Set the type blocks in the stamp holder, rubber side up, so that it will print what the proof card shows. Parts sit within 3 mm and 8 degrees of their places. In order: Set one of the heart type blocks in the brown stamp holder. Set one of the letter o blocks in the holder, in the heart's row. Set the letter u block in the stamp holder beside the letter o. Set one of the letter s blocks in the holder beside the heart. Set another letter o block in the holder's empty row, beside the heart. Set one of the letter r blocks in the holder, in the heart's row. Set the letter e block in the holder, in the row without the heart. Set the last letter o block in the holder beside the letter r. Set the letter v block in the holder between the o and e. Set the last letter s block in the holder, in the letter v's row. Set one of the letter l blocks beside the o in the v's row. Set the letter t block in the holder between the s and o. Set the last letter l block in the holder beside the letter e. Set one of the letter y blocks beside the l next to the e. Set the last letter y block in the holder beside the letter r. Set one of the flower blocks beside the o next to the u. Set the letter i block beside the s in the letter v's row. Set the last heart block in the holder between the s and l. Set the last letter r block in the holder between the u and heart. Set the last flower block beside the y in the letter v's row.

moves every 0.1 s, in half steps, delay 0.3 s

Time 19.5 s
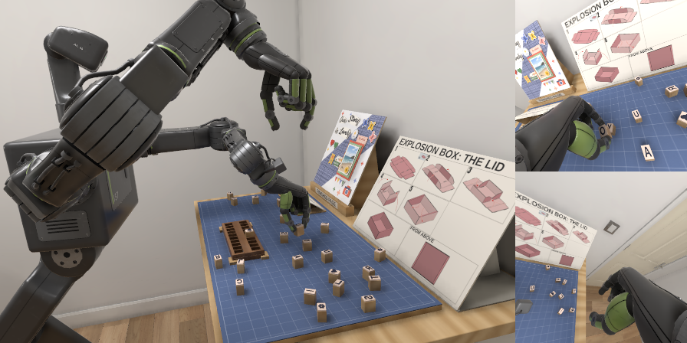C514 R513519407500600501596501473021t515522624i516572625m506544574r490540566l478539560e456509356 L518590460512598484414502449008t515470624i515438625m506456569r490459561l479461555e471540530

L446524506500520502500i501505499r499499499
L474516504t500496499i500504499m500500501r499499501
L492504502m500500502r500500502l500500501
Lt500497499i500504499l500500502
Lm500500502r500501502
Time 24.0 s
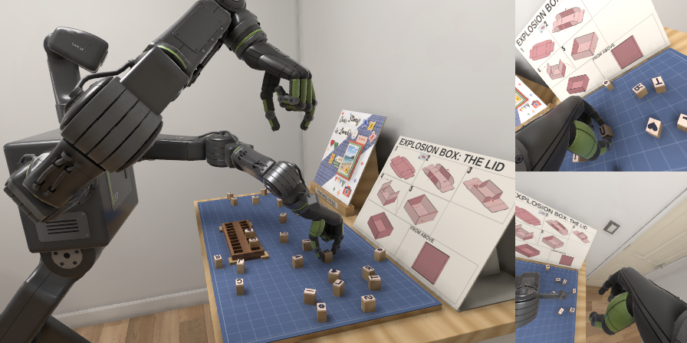C514 R513519407500600501596501473021t515522624i516572625m506544574r490540566l478539560e457509356 L536601446501600500408501461011t515473624i515436626m506457574r490460566l478461559e472547502

L452446525500506500500i502515495m500500497
L421452542500510500500t501487496i502512496m500500497r500500497
L397468553500512500500t501489497i502511497m500500497r500500497l500500498e501478596
L380486561500512500500t501490498i502510497m500500497l500500498
L372496563500514502500t501491498m500500497r500500497l500499498
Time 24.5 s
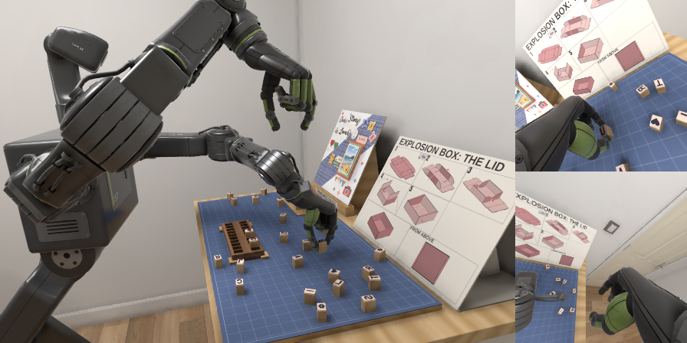C514 R513519407500600501596501473021t515522624i516572625m506544574r490540566l478539560e457509356 L531594447501600500407501463007t515470624i516439625m506457571r491460563l479460557e473543508

L374500560500514502500t501492498i501508497m500500497l500499498
L400502548500512502500t501494498i500506498m500500497r500499497l500499498e486500556
L430504534501508504500t501495499i500505499l500499498
L461504519t501493499i500506499m500499498r499499499
L485502507t501491498i501509498r499499499
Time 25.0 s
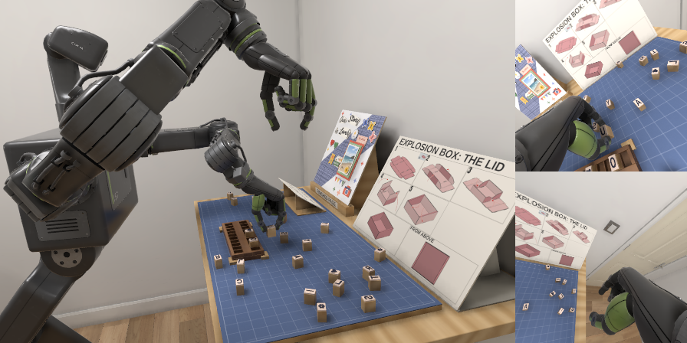C514 R513519407500600501596501473021t515522624i516572625m506544574r490540566l478539560e456509356 L501590463502600500403502474008t515471624i516438625m506457567r491460559l479460554e470541533

Lt501493498i501508498
Lt500494498i501507498r500498499
Lt500497499i500504499m500500501r500499501l500500501
L498508500t500497500m500500503r500500502l500501502
L498520500502502500500m500500504r500501503l501501503
